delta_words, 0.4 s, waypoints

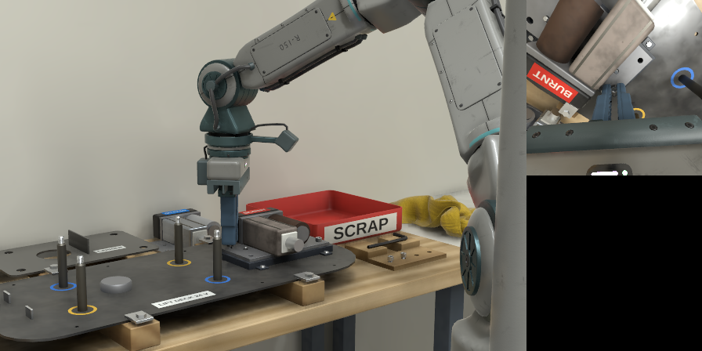R -51 324 1229, 0 100 0, -11 0 -99, 8. Camera 1192, 0 19 98, 100 0 0

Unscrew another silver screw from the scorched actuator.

R down 1 ccw 50 close 8
